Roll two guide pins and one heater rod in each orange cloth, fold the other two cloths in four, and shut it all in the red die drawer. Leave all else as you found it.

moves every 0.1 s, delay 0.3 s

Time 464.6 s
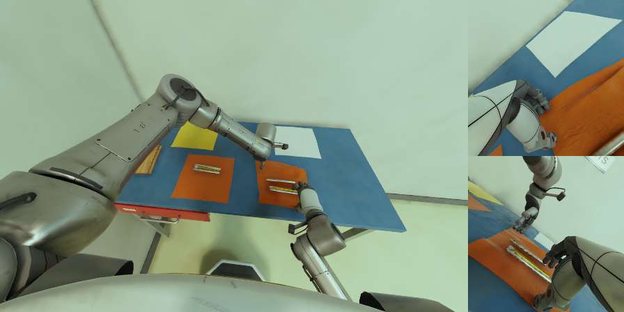C550 R567658322504591542509458590061t512511634i525589635m506589635r489589631e591637197 L537660371494595469481468407045t514479634i525418635m507418636r488418632e463555339 E506550

R500492499t499500500r500498500 L499486498i500500501m500501500
R499489499t500509500i500495500m500497500r500494500 L498484494501500500500i499502500e497485501
R500489499500500500500t501522498i499489499m500494499e506500506 L497486487504499499500
R504491499496501500500t500501500i500499500m500498500r500499500e514500513 L496489473506498499500i500502499
R509493500492501501500t500498500i500501500m500498500r499500500 L495492461507498499500r500501500
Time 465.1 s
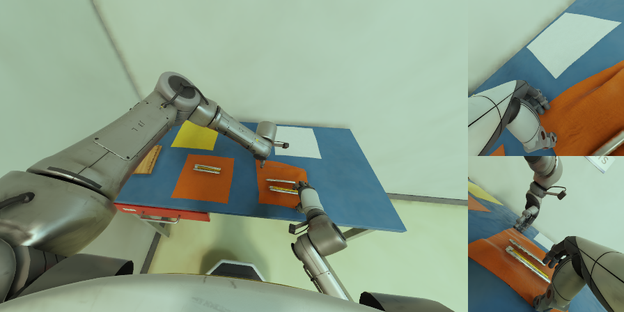C550 R568656322504591542509458590063t512509634i525588635m506589635r489589631e591637197 L537657370494595469481468407046t514479634i525416636m507419636r488418632e462553339 E506550

R517494500489500501500t499498500i500501500 L495494456508498499500i500501500
R523496499487499501500t500502500i500498500r500498500 L495498454508498498500e498503501
R523497499487500501500t500504500m500499500e534489523 L496500453508497498500e503506499
R520498499487500501500t501513498i500493499m500495499r500496500 L496501452508497499500t500499500e509511498
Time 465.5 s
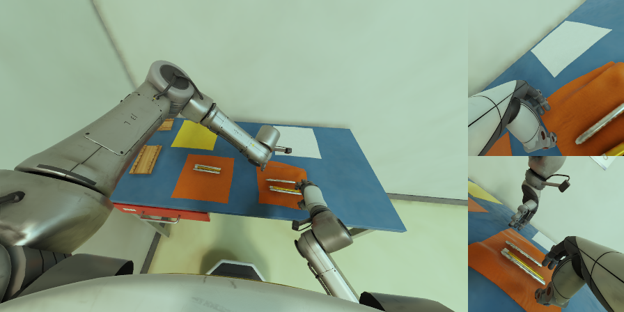C550 R570653322504593537510463592051t513518634i524584635m506585635r489585631e597636201 L536652360496597477483476404044t514479634i525420635m506419636r488418632e459547340 E506550

R517500499487500501500t500501500i500498500m500497500r500498500 L495503454507497499500t500497500i500502500m500502500e513515497
R514505498487500501500t500505499i500497500r500497500 L495505458507497499500t500499501i500501500m500501500e513516497
R510507499489500500500t499495501i500501501m500499501 L497507468506498499500e514517496
R504507500492500500500 L498508479504498500500t500501500i500499500
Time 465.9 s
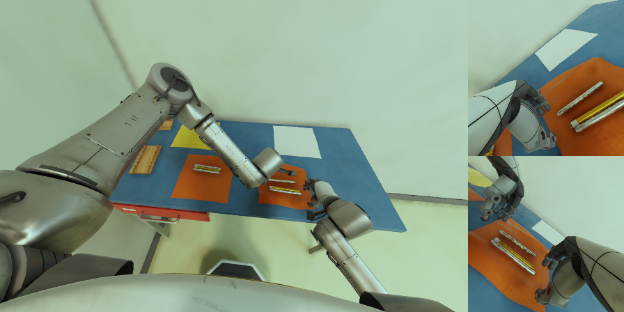C550 R579653321502598519510481598044t514522634i524581635m506583635r489583631e610631210 L534652341499599489487489401043t514479634i525420635m506419636r488419632e459550340 E506550

R501509500495500500500 L498512487502499500500e502521497
R499511499 L498514492e495528497
R498507499 L498509496e494520498
hold
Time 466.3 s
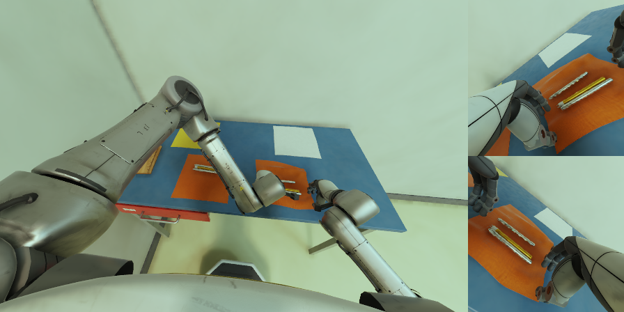C550 R584656320501600502510498599041t514523634i524579635m506580635r489580631e617628217 L533655328500600498490498400041t514478635i525421635m506421636r488419632e464556338 E506550

hold
hold
R499502500t500501500i500499500m500499500r500499500 L499502499t500498500i500501500m500501500r500501500
R499504500t500502500i500498500m500498500 L499504500t500494499i500504499m500503499r500502500
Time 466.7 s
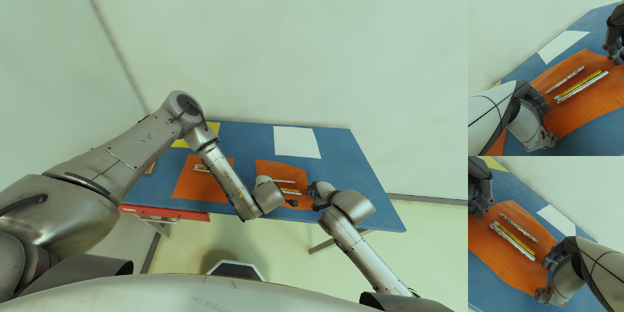C550 R584659320501600500510499600042t514522634i524579635m506580636r489580631e616629216 L533659326500600499490499400042t514478634i525420635m506421636r488419632e463564337 E506550

R498504499t500504500r500498500 L500505500t500499500i500501500m500501500e498508499
R498504499t500501500r500499500 L500505499t500496500i500502500m500502500r500503500e497513498
R498505499t500502500i500498500m500499500r500498500 L500505499t500501500i500500501r500502500
R498504499t500501500i500499500m500499500 L499504499t500498500i500501500
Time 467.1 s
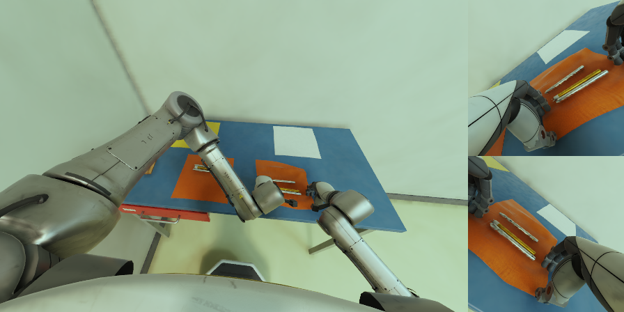C550 R584660321501600501510499600040t514523634i524578635m506579636r489579631e616629216 L533660326500600499490499400039t514477634i525421635m506421635r489420632e463565337 E506550

R499502499t500501500 L499503499t500501500
Rt500501500i500498500m500498500r500499500 Lt500500501i500502500m500502500r500502500
R499501500t500503500m500499500r500496500 L499501500t500499500m500501500r500504500
R499501501t501509498i500495499m500497499r500494500 L499501501t500493499i500505500m500502500r500506500
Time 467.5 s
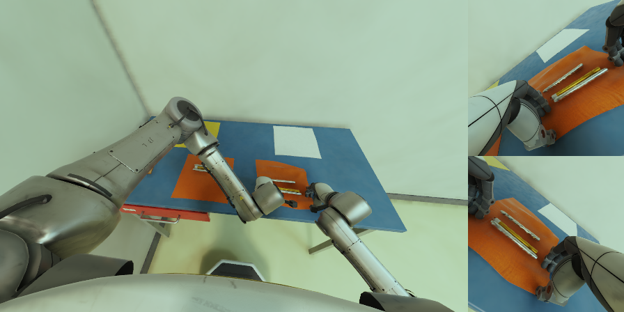C550 R584662321501600501510499600036t514525634i524576635m506577635r489578631e615629216 L534662326500600499490499400036t514475634i525423636m506423635r489423632e462568337 E506550

R499501502t501514497i500493498m500496499r500494500 L499501502t501487497i500508498m500504499r500505500
R500501502t501514497i500492498m500496499 L499501502t501486497i499508498m500504499r500504500
Rt500509498r500498500 L499501501t500489497i499506498m500504499r500503500
R499500501t499505499i500496500m500498500r500498500 L499500501t500494499i500504500m500503500r500503500
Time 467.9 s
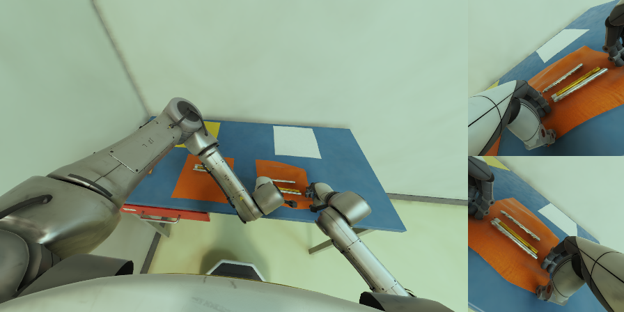C550 R584662321501600501510499600031t515527634i524574635m506575635r489574631e615629216 L534662327501600499490499400032t515473634i525425635m506425635r489426632e462568337 E506550

R499500501t499503499i500497500m500498500r500497500 L499499501t499497499i500503500
R499499501t499503500m500497500r500497500 L499499501t499498500i500503500m500502500r500502500
R499499501t499503500i500498500r500497500 L499500501t499497499i500503499m500503500r500503500
R500500502t499503500i500498500m500498500 L500500502t499497500
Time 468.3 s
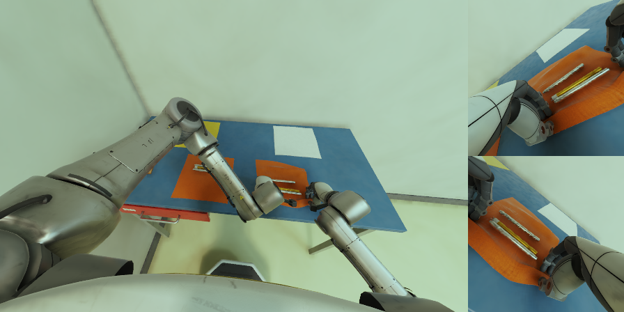C550 R584662322501600501510499600012t517541631i524566633m506571634r489570631e615630217 L534662328500600499490499400011t517459631i524433633m506431634r489431632e462568337 E506550

Rt499503499i500497499m500497500r500497500 Lt499497500i500502500r500503500
R499499501t499503499i500498500r500497500 L499499501t499498500i500502500m500501500
Rt499503499i500498500m500498500 Lt499498499i500502500m500501500r500502500
Rt499502499r500498500 Lt499498500i500503500m500502501r500502500
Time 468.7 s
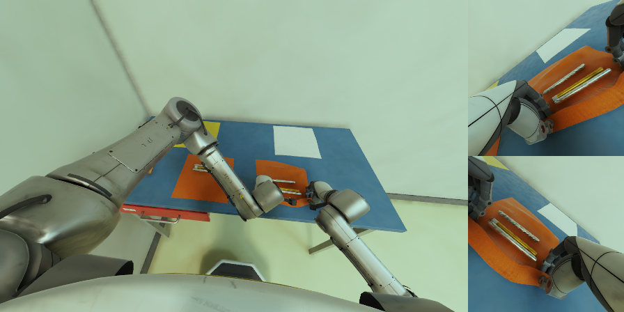C550 R584662323501600501510499600005t518544631i524563633m506567633r489566631e615630218 L534663329500600499490499400005t518457630i524436633m506434633r489434632e461568337 E506550

Rt499503500i499498500m500498501 Lt499498500
Rt499503500r500498500 Lt499497500m500502500r500502500
Rt499503499i500497499 Lt499496499i500503499m500502500r500502500
Rt499504499i500496499m500498500r500498500 Lt499497499r500503500
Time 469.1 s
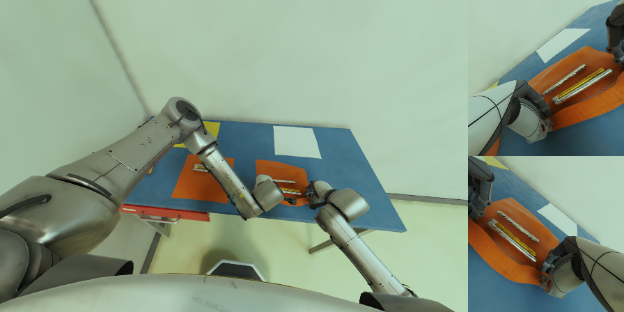C550 R584662323501600501510499600002t518545631i524561633m506565633r489563631e615630218 L534662329500600499490499400002t518455631i524439634m506436634r489437632e461568337 E506550

Rt499501500i500497500m500499500r500498500 Lt499500500i500502500
Rt499499501i500499500 Lt499502501i500501500
Rt499498501i500499500r500498500 Lt499503501
Rt499498501 Lt499503501i500499500m500499500
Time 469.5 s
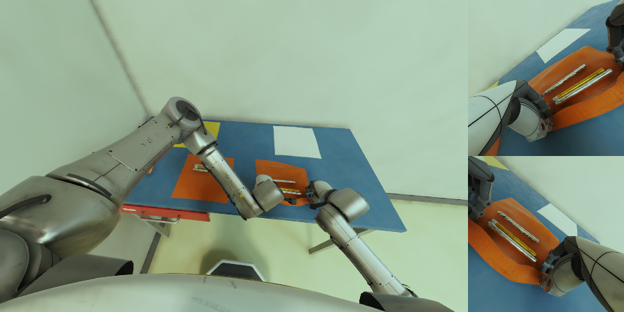C550 R584662323501600501510499600000t518545632i524561634m506562634r489560631e615630218 L534662329500600499490499400001t518455631i525439634m506438634r489440632e461568337 E506550

Rt499497501i500501501m500501501 Lt499503501i500499501m500499501r500501500
Rt499497501 Lt499503501i500498501
Rt499497501 Lt499503501
Rr500499500
hold
Rt500502500i500499500m500499500 Lt500498500i500501500
Rt500506498i500497499m500498499 Lt500493498i500504499m500502500
Rt501511496i499494498m500497499 Lt501489496i499506498m500503499
Rt500510497m500497499r500499500 Lt500490497m500503499r500501500
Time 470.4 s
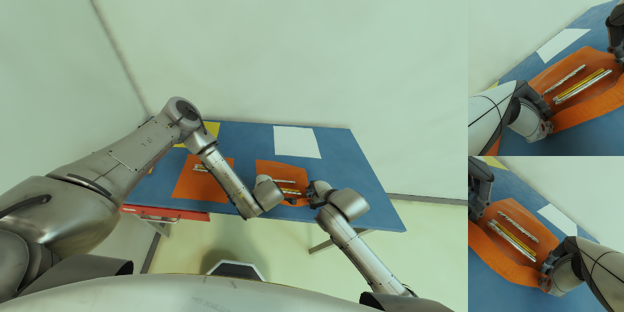C550 R584662323501600501510499600004t517542633i524561635m506563635r489558631e615630218 L534662329501600499490499400006t517460633i524438635m506438635r489441632e461568337 E506550

Rt500509497 Lt500492497i499505498
Rt500508497 Lt500492498
Rt500509497i500494498m500498500 Lt500492497
Rt500509497 Lt500492497
Rt500509497 Lt500492497m500502499r500501500
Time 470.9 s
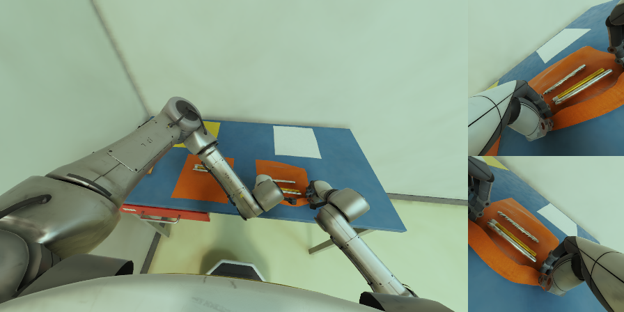C550 R584662323501600501510499600000t518545633i524560635m506560634r489557631e615630218 L534662329500600499490499400000t518455632i524440634m506440634r489442632e461568337 E506550

Rt500509497r500499500 Lt500493497
Rt500509497i498493498 Lt500493497
Rt500509497 Lt500492497
R499499500t500509497m500498499 L499498500t500492498m500502500
R500497501t500510496r500499500 L499496501t500492498
R500494503t501510496 L500493503t500493498
R499492504499500500500t501510496 L500492504t500492497i499507498m500502499r500501500
R499492505t501510496 L499493505499500500500t500492497
R500493506498500500500t501510497 L499494506498500500500t500492497
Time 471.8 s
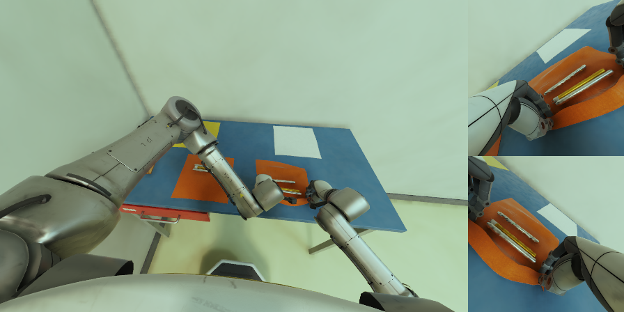C550 R584661324500600501510499600000t518545633i524559635m506559634r489556631e615630219 L534662330500600499490499400000t518454633i524440634m506441634r489443632e461568337 E506550

R500494508497500500500t501510497 L500494508497500500500t500492497m500502499
R500494509496500500500t501510497 L500494509497500500500t500492497e498490502
R500494509497500500500t501510496i499492497 L500494510497500500500t500492497
R500494509497500501500t501510496m500498499r500499500 L500495509497500501500t500492497
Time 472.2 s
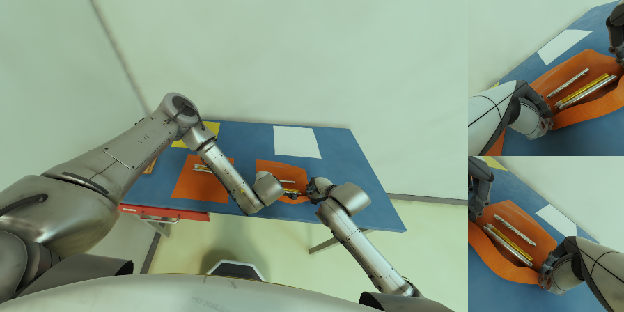C550 R584659326500600499510501600000t518545633i524559635m506558634r489555631e616629223 L534659332500600497490497401000t518454633i524440635m506441634r489444632e459565338 E506550

R500495509497500501500t501510496 L500495509496500501500t500492497
R500496509496500500500t501510496 L500495509496500500500t500492497
R500496510496500500500t501510496 L500496509496500500500t500492497
R500496510496500500500t501510496 L500496510496500500500t500492497
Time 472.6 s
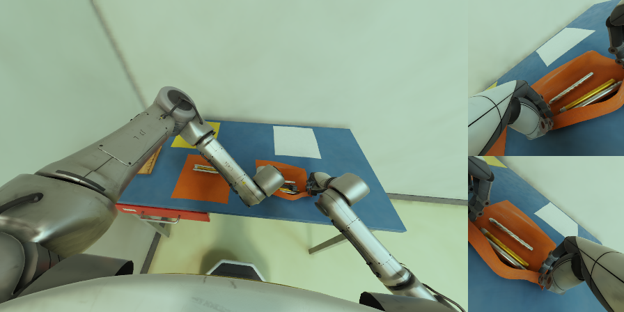C550 R584657330500600494510506599000t518545633i524560635m506558634r489555631e617629230 L534657336500600492490492401000t518454633i524440635m506441634r489444632e458562339 E506550

R500497509496500500500t501510496 L500497510496500500500t500492497
R500497509496500500500t501510496 L500497510496500500500t500492497
R500497508497500500500t501510496 L500497507497500500500t500492497
Rt501510496 L499498503t500492497
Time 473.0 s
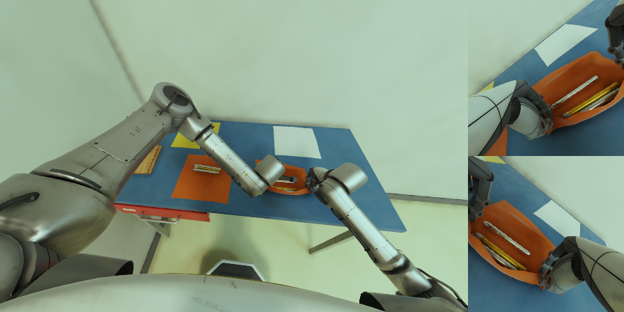C550 R585656334499599488510513599000t518545633i525559635m506558634r489554631e618627238 L535656340499599486490486401000t518455633i524440635m506441634r489444632e456559339 E506550

Rt501510496 Lt500492497
R499499499500500500500t501510496 Lt500492497
R499499499t501510496 Lt500492497
Rt501511496 Lt500492497
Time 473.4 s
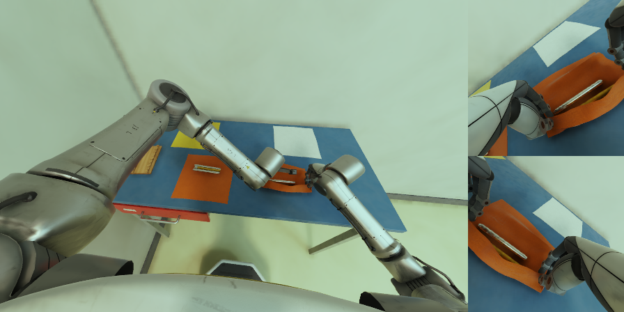C550 R585655337499599483510517598000t518545633i525559635m506558634r489554631e618626243 L535655343499598481490481402000t518454633i524440635m506441634r489444632e455558339 E506550

Rt501511496 Lt500492497
Rt501511496 Lt500492497
Rt501510496 L499500499t500492497
Rt501510496 Lt500492497
Rt501511496 L498500499t500492497
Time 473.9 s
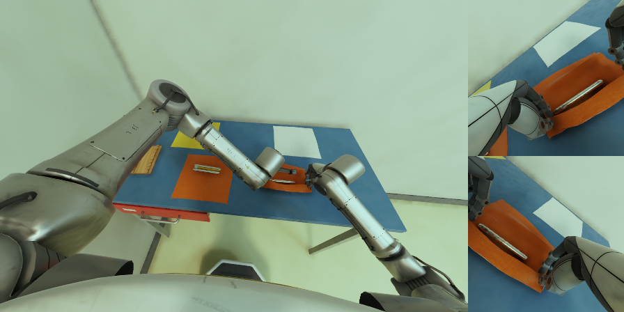C550 R585655337499599483510517598000t518545633i525559635m506558634r489554631e618626243 L535655343499598481490481402000t518454633i524440635m506441634r489444632e455558339 E506550

Rt501511496 Lt500492497
Rt501511496 Lt500492497
Rt501510496 Lt500492497
R499499503499500500500t501510496 L499499503499500500500t500492497e504497500
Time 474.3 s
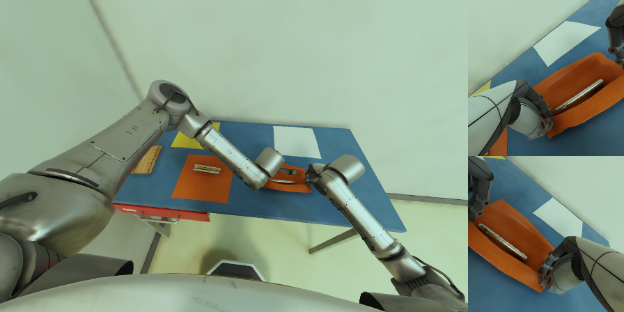C550 R585655337499599483510517598000t518545633i525559635m506558634r489554631e618627244 L535655343499598482490482402000t518454633i524440635m506441634r489444632e455558339 E506550

R500499508497500500500t501511496 L500499507497500501500t500492497
R500499510497500500500t501511496 L500499509496500501500t500492497
R500499510497500501500t501511496 L500500509497500500500t500492497
R500499509497500501500t501511496 L499500509497500500500t500492497
R500499509497500500500t501510496 L499499508497500500500t500492497
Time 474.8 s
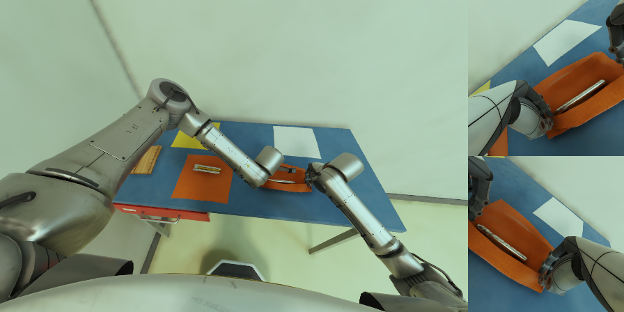C550 R585655339499598481510519598000t518545633i525559635m506558634r489554631e618626246 L535656345498598480490479403000t518454633i524440635m506441634r489444632e456557340 E506550

R500500509497500500500t501510496 L500499508497499500500t500492497
R500500509497500500500t501511496 L500500508497499500500t500492497
R501501508497500500500t501511497m500498500 L499501508497500500500t500492497
R501502508497500500500t501511497 L499502507497500500500t500492497
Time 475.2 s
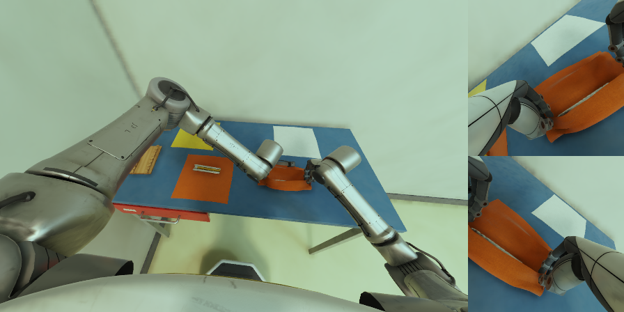C550 R586655343498597476509524597000t518545633i525559635m506558634r489554631e617625252 L535656348498597474491474404000t518454633i524440635m506441634r489444632e455557339 E506550

R500502507497500500500t501510496 L499502507497500500500t500492497
R500503507497500500500t501511496i499491497m500497499 L499503506497500500500t500492497
R500504507497500500500t501511496 L499503506497500500500t500492497
R500504507497500500500t501511496 L500503506497500500500t500492497
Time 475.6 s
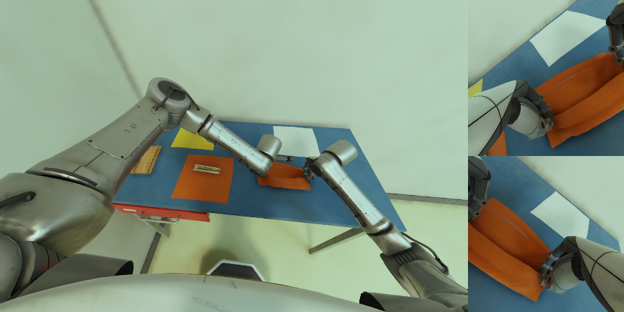C550 R586656347497596471509529595000t518545633i525560635m506558634r489554631e617624257 L536657352498595470491470405000t518455633i524440635m506441634r489444632e455557339 E506550

Rt501511496 L500502504t500492497
Rt501511496r500499500 Lt500491497
R499499499t501511496 Lt500492497
Rt501511496 Lt500491497i499507498
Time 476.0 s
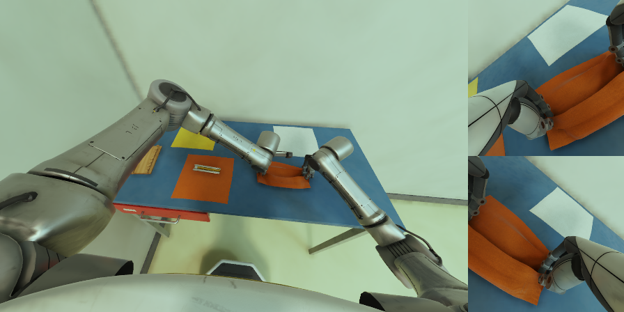C550 R587658350497594467509534594000t518545634i525559635m506558635r489554631e615623262 L536658355498594465491465407000t518455633i524440635m506441634r489444632e456558339 E506550

Rt501511496 Lt500491497
Rt501511496 Lt500491497
Rt501511496 L498500499t500491496m500503499r500501500
R499500498t501511496 L498501497t500491496i499508497e504499500
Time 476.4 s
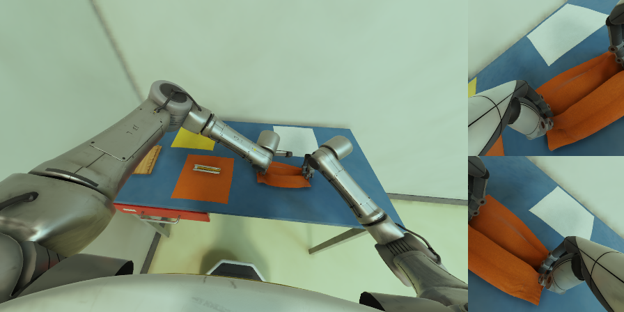C550 R587659350497594466509534594000t518545634i525559635m506558635r489553631e615622262 L536659355498594465491465407000t518455633i524440635m506441634r489444632e456558339 E506550

R499502496t501511496 L498502496t500491496e505499500
R499502496t501511496 L499501497t500490497e504502500
R499501497t501510496i498493497m500498499r500501500 L498501498t500492497i499506498m500502500r500499500e502504500
Rt500503499i499498499m500502500r500505500 Lt500498499i500502499m500498500r500495500e502503500
Rt499494501i500504500m500506501r500511500 Lt499506501i500496500m500495501r500491500
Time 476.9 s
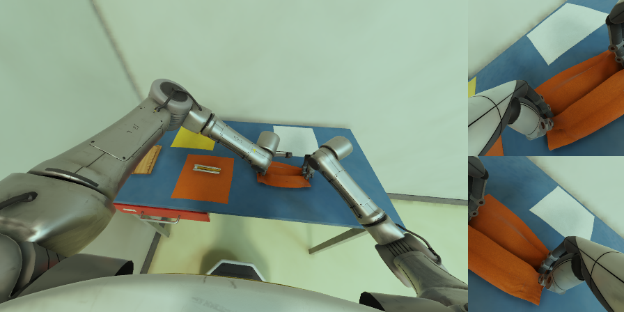C550 R587659350497594466509534594000t518545634i525559635m506558635r489553631e615623262 L536659354498594465491465407000t518455633i525441635m507442634r489445632e457557339 E506550

R499499499t498490501i500506500m500507501 Lt498509502i500494501m500493501r500490500
Rt498489501i500506500m500506501r500508500 Lt498510502i500493501
Rt499494500m500503500 Lt499506500i500496500
Ri500501500 Lt500502500i500499500
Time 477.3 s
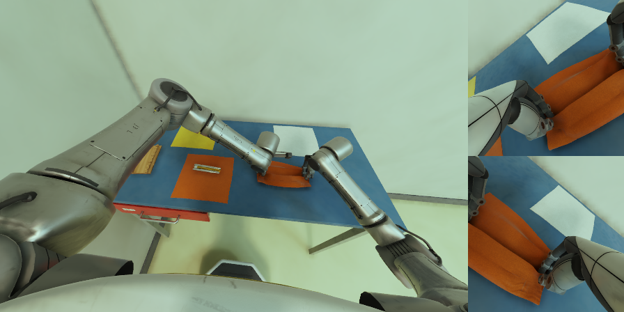C550 R587659349497594466509534594002t517543634i525561635m506561635r489560631e616623261 L535659354498594465491465407002t517457633i525439635m507438635r489439631e457557339 E506550

hold
Rt500498500i500502500m500503500r500503500 Lt500502500i500498500m500498500r500497500
Rt499496500i500504500m500504500r500505500 Lt499504500i500496500m500496500r500496500
Rr500504500
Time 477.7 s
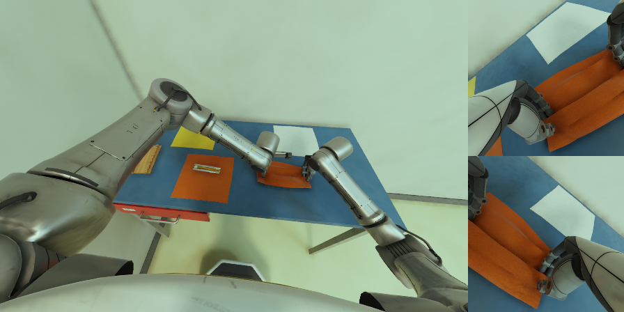C550 R587659349497594466509534594015t516535634i525566635m506566635r489566631e616623261 L535659354498594465491465407015t516465634i525434636m507434636r489434631e456557339 E506550

Li500498500
hold
hold
Rt500497500i500503500m500503500r500503500 Lt500502500i500498500m500497500r500497500
Lt500503500i500497500
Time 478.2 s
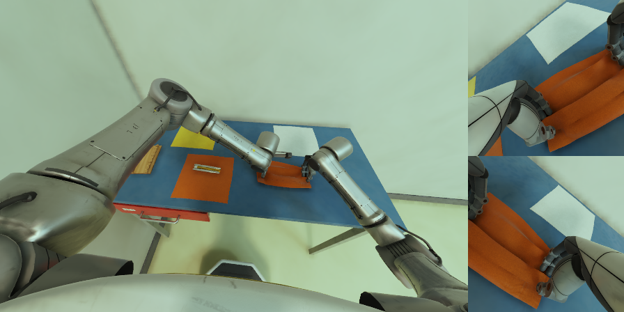C550 R587659349497594466509534594022t515531634i525570635m507570635r489570631e616623261 L535659354498594465491465407022t515469634i525430635m507431636r489430631e456557339 E506550

Lr500497500
hold
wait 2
R500494502t500499500i500501500m500501500r500501500 L499493501t500501500i500499500m500499500r500499500
R500489504i500502500m500502500r500502500 L499487502
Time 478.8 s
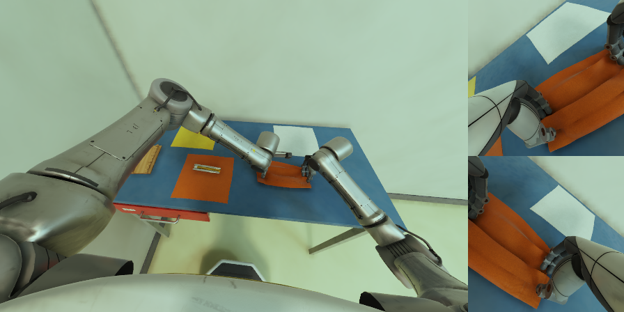C550 R587659349497594466509534594028t515529634i525572635m507572635r489573631e616623261 L535659354498594465491465407028t515471634i525428635m507428636r489427632e457557339 E506550

R499486504 L499484503t500502500i500498500m500498500r500499500
R499485502t500498500m500502500 L498484502500501500500t500501500i500499500
R498484500502501500500t500498500i500502500m500502500r500502500 L496483502502504500500t500502500i500498500m500498500r500498500
R495483498503501500500 L493482502504508500500i500499500
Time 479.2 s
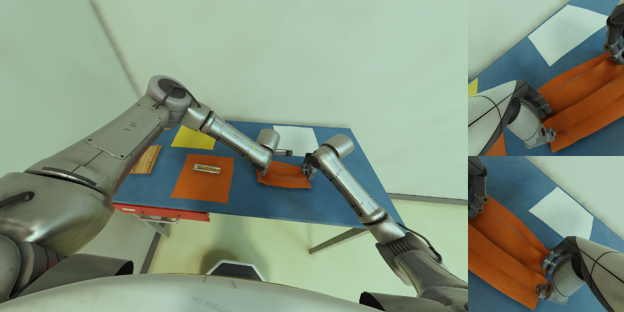C550 R587656350497594466509534594030t515528634i525574635m507574635r489574631e616622263 L535656355498594465491465407029t515472634i525427635m507427636r489426632e456556339 E506550

R487483494506500499500t499495500i500505500m500504500r500505500 L486483501505512499500t500503500i500497500m500497500r500497500
R479483492508499499500t500498500i500502500m500501500r500501500 L480484500506514498500t500501500i500499500m500499500r500499500
R474489491508500499500t499495500i500504500m500504500r500504500 L480489500506515497500t500502500i500498500m500498500r500498500
R473496492507500499500t500499500i500501500m500501500r500501500 L482495501506515497500e478495501
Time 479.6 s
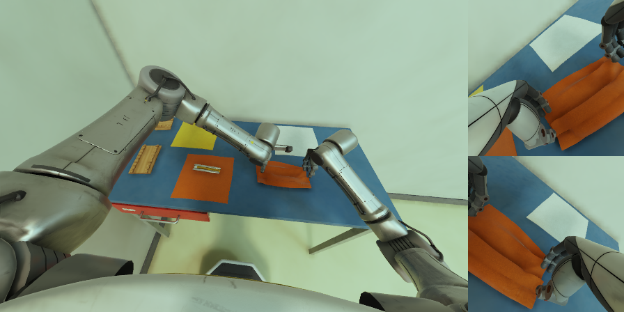C550 R586650351497595470510531595034t515526634i525576635m507576635r489576631e616621264 L533649357495595469483469407033t515474634i525425635m507425636r489424632e453550340 E506550

R472502492506500499500t499495500i500504500m500505500r500505500 L483500501505515497500t500502500i500498500m500498500r500498500
R472503492506500500500t500499500i500501500m500501500r500501500 L485500501504515497500i500499500m500499500r500499500
R470504491506500500500t499496500i500504500m500504500r500504500 L484500501504515497500i500499500
R471503492506500499500t500499500i500501500m500501500r500501500 L484499502504515496500t500501500i500499500m500499500r500499500
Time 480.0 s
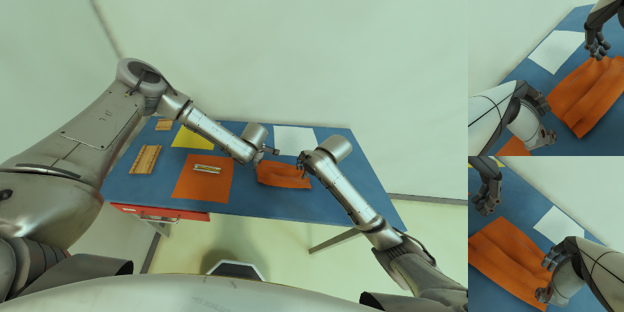C550 R576647348499598481510519598041t514522634i525579635m507579635r489580631e614625261 L526646358493598480462478410037t514476634i525423635m507423636r489422632e443547341 E506550

R473503493506500499500t499496500i500504500m500504500r500504500 L485499502504515496500
R478505494506500499500t500499500i500501500m500501500r500501500 L485500502505515496500t500501500
R484507496506500500500t499496500i500504500m500504500r500504500 L486500502505515497500
R489508497505500500500 L487500502504515497500t500501500i500499500r500499500
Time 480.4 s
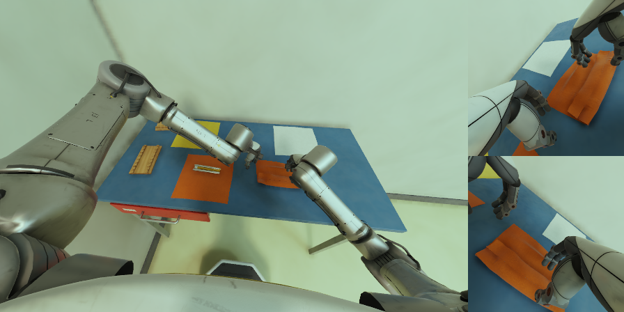C550 R563649345500600491510509599048t513519634i525583635m507583635r489584631e606631257 L519646359494599488439487422040t514477634i525421636m507421636r489421632e429548339 E506550

R493511497504499500500 L488500503504515496500
R496512498503500500500 L489500503504514496500
R498507499502500500500 L493499501502509498500
R499502499
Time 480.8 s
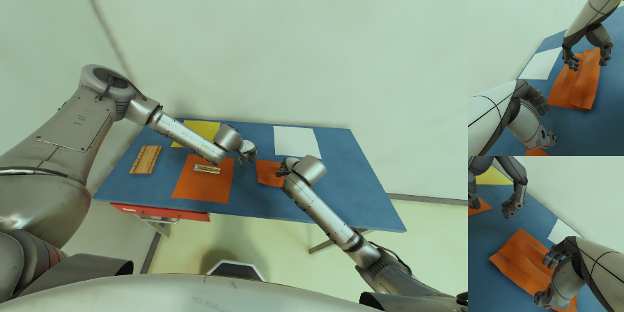C550 R558653344500600498510502599055t513516634i525586635m507586635r489587631e604633254 L514647361497600496424495435041t514478634i525421636m507421636r489420632e422549338 E506550

L500499499500500500500
L500500499
hold
hold
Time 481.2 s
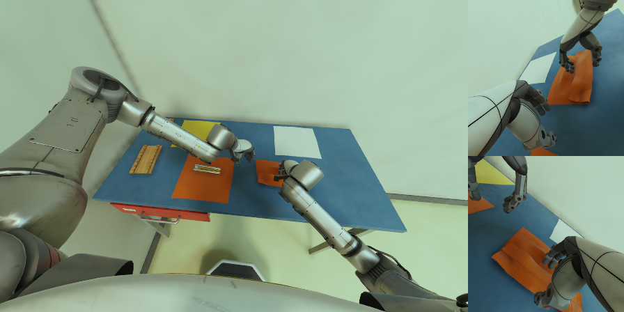C550 R557655344500600500510500600056t513515634i525587635m507587635r489587631e603634251 L512646362499600499418499443041t514478634i525420636m507421636r489420632e417550337 E506550

hold
L500498499
L501498499e505497502
Re502499503 Le504497501
hold
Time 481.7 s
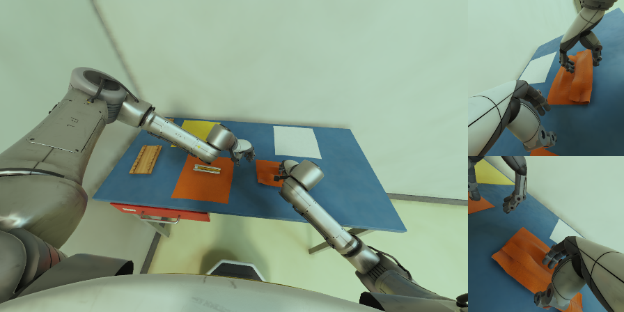C550 R557655344500600500510500600056t513515634i525587635m507587635r489587631e603634251 L512647362499600499418499443041t514478634i525420636m507421636r489420632e417550337 E506550

hold
hold
R499503497
R499507496
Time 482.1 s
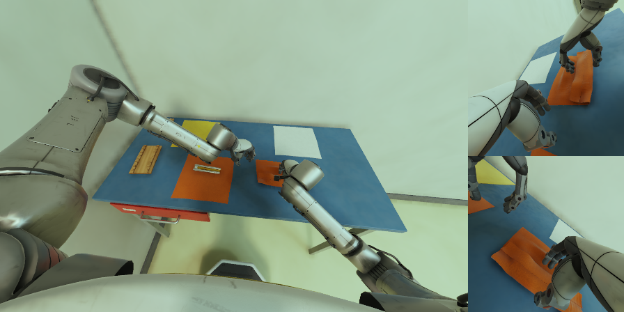C550 R557655344500600500510500600056t513515634i525587635m507587635r489587631e604634251 L512646362499600499418499443041t514478634i525420636m507421636r489420632e417549337 E506550

R500508497
R500507499
R500506499
R499505499
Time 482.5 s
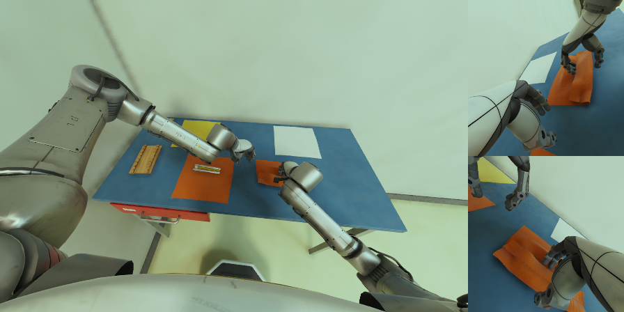C550 R557657343500600500510500600056t513515634i525587635m507587635r489587631e604634250 L512646362499600499418499443041t514478634i525420636m507421636r489420632e417549337 E506550

R499503499
R500502499
R500501499
hold
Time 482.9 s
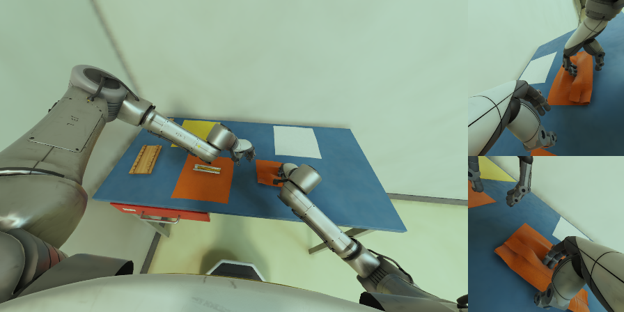C550 R557660344500600500510500600056t513515634i525587635m507587635r489587631e603635249 L512646362499600499418499443041t514478634i525420636m507421636r489420632e417549337 E506550

hold
Rt500502500i500499500m500499500r500497500
Rt501507500i500497500m500498500r500494500
R500500498t500502500i500499500r500499500
Rt500501500m500499500r500498500
Rt500504500i500497500m500498500r500496500
